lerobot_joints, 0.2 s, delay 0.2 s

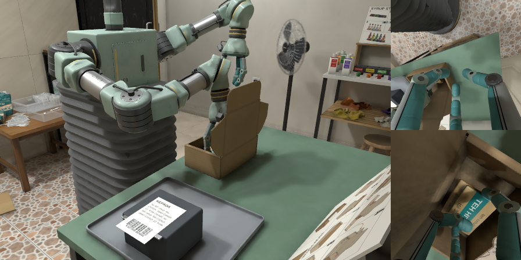R joints 77 11 -73 97 112 -130 -52, 522 0 53, 22 -1 -97, -97 5 -22, 83, tips 0 21 112, 56 31 148, -56 30 149. L joints 128 49 -111 119 146 -94 12, 407 203 206, 2 -14 -99, -17 97 -14, 29, tips 0 23 147, 19 -11 147, -20 -11 147. Torso joints 291. Base. Camera 949 -736 454, -56 74 -38, 80 60 1
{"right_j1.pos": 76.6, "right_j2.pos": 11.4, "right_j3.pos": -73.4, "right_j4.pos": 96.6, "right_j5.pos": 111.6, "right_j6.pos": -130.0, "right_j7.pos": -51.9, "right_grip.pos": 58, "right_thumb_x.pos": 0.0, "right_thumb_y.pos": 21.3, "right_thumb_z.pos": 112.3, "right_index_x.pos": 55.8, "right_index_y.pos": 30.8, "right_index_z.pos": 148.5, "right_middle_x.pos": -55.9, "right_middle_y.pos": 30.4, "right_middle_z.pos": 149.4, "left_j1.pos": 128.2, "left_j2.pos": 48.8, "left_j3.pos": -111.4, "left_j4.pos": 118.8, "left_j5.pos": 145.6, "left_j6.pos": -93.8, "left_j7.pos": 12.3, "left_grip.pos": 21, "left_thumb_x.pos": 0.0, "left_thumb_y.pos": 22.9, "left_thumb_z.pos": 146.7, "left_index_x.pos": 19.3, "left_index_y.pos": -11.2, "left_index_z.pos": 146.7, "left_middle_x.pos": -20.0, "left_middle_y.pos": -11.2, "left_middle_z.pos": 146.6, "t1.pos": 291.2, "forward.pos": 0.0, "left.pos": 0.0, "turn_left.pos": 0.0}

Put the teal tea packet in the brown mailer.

{"right_j1.pos": 76.0, "right_j2.pos": 11.4, "right_j3.pos": -73.2, "right_j4.pos": 96.5, "right_j5.pos": 110.9, "right_j6.pos": -129.9, "right_j7.pos": -52.2, "right_grip.pos": 48, "right_thumb_x.pos": 0.0, "right_thumb_y.pos": 21.2, "right_thumb_z.pos": 112.4, "right_index_x.pos": 49.7, "right_index_y.pos": 29.6, "right_index_z.pos": 149.9, "right_middle_x.pos": -48.5, "right_middle_y.pos": 29.2, "right_middle_z.pos": 150.2, "left_j1.pos": 128.1, "left_j2.pos": 48.9, "left_j3.pos": -111.4, "left_j4.pos": 118.7, "left_j5.pos": 145.7, "left_j6.pos": -93.8, "left_j7.pos": 12.3, "left_grip.pos": 21, "left_thumb_x.pos": 0.0, "left_thumb_y.pos": 23.1, "left_thumb_z.pos": 146.8, "left_index_x.pos": 19.6, "left_index_y.pos": -11.4, "left_index_z.pos": 146.8, "left_middle_x.pos": -20.6, "left_middle_y.pos": -11.5, "left_middle_z.pos": 147.0, "t1.pos": 291.2, "forward.pos": 0.0, "left.pos": 0.0, "turn_left.pos": 0.0}
